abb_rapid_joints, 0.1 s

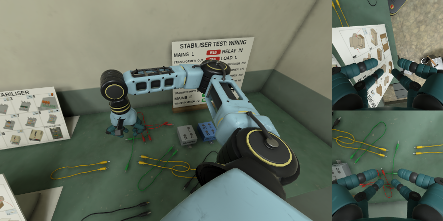R joints 93 52 -87 117 94 -93 15, 418 -171 221, 1 0 -100, 64 77 1, 33, tips 19 -24 109, 19 24 109, -19 15 131, -19 -16 131. L joints 132 63 -118 98 110 -98 -16, 459 331 331, 0 0 -100, -67 74 0, 32, tips 19 24 109, 19 -24 109, -19 -17 131, -19 16 131. Torso joints 772. Base. Head -46 44. Camera 111 -60 627, 50 -52 -69, -72 -70 0
T_ROB_R: MoveAbsJ [92.9,51.8,-87.4,116.8,93.5,-93.3,14.8], vmax, fine, tool0;
T_ROB_R: g_MoveTo 32.5;
T_ROB_R: Set_thumb [18.6,-24.3,108.9];
T_ROB_R: Set_index [18.6,24.4,109.3];
T_ROB_R: Set_middle [-18.6,15.3,130.8];
T_ROB_R: Set_ring [-18.6,-15.7,130.9];
T_ROB_L: MoveAbsJ [132.4,62.6,-117.8,97.8,109.6,-98.1,-15.7], vmax, fine, tool0;
T_ROB_L: g_MoveTo 31.7;
T_ROB_L: Set_thumb [18.6,23.8,109.4];
T_ROB_L: Set_index [18.6,-24.1,109.1];
T_ROB_L: Set_middle [-18.6,-16.5,130.7];
T_ROB_L: Set_ring [-18.6,16.3,130.6];
Set_torso [772.1];
Set_base [0.0,0.0,0.0];
Set_head [-45.8,43.5];

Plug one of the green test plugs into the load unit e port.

T_ROB_R: MoveAbsJ [90.7,51.7,-86.4,112.0,98.6,-91.7,12.8], vmax, fine, tool0;
T_ROB_R: Set_index [18.6,24.5,109.4];
T_ROB_R: Set_middle [-18.6,14.9,131.2];
T_ROB_R: Set_ring [-18.6,-16.3,131.4];
T_ROB_L: MoveAbsJ [132.4,62.5,-117.8,97.8,109.7,-98.1,-15.6], vmax, fine, tool0;
T_ROB_L: g_MoveTo 31.9;
T_ROB_L: Set_thumb [18.6,24.0,109.5];
T_ROB_L: Set_index [18.6,-24.4,109.3];
T_ROB_L: Set_ring [-18.6,16.2,130.6];
Set_base [0.1,0.1,0.0];
Set_head [-45.6,43.5];
